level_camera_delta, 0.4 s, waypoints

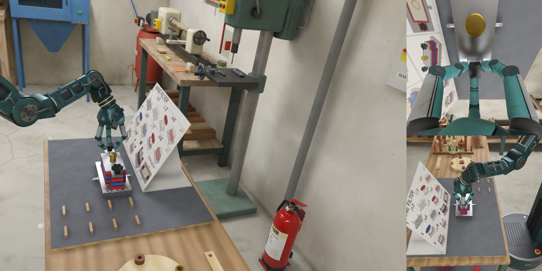R -259 635 1113, 0 100 0, -99 0 14, 27, tips 0 -21 152, 20 12 153, -19 11 152. Base. Camera 757, 6 44 89, 99 -14 0

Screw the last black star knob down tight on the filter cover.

R498500502500518500485t500528484i464479474m534481475 B500500500
